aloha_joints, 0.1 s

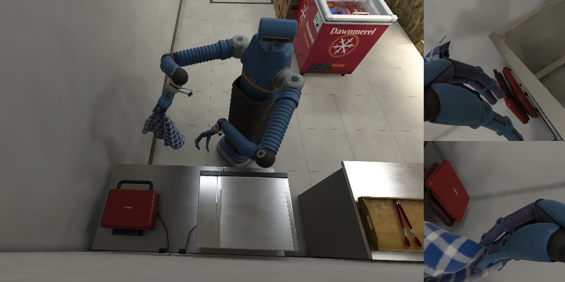R joints 87 27 -59 102 -137 91 -165, 803 -66 1356, 43 -34 -84, 79 59 17, 0, tips 15 28 144, 25 43 143, 5 43 144, -10 42 138. L joints 83 29 -121 124 -13 -99 35, 637 95 946, 76 61 -21, -63 77 -3, 55, tips 15 -6 144, 23 -76 143, 6 -76 142, -11 -77 137. Torso joints 460. Camera 1007 640 2267, -30 -37 -88, -77 64 0
[1.440, 0.506, -2.118, 2.163, -0.232, -1.730, 0.612, 0.48, 0.015, -0.006, 0.144, 0.023, -0.076, 0.143, 0.006, -0.076, 0.142, -0.011, -0.077, 0.137, 1.515, 0.473, -1.030, 1.780, -2.397, 1.588, -2.875, 0.00, 0.015, 0.028, 0.144, 0.025, 0.043, 0.143, 0.005, 0.043, 0.144, -0.010, 0.042, 0.138, 0.460]

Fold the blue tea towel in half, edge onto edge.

[1.440, 0.506, -2.118, 2.163, -0.232, -1.729, 0.612, 0.47, 0.015, -0.006, 0.144, 0.023, -0.076, 0.143, 0.006, -0.076, 0.142, -0.011, -0.077, 0.137, 1.516, 0.473, -1.031, 1.779, -2.396, 1.588, -2.875, 0.00, 0.017, 0.062, 0.139, 0.017, 0.026, 0.133, 0.005, 0.033, 0.137, -0.010, 0.042, 0.137, 0.460]
